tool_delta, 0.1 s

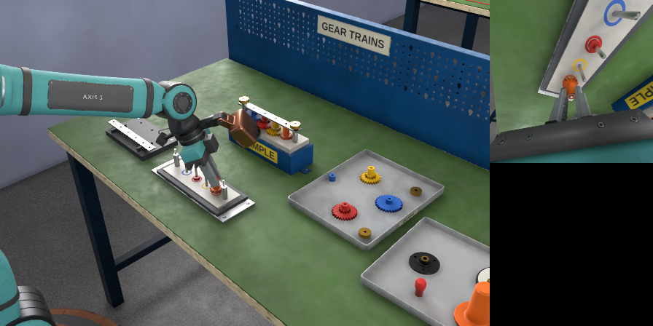R -107 771 1067, 35 94 -4, 14 0 99, 15. Camera 834, -3 56 83, 100 5 0

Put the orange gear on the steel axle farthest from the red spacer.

R503500508500500500485
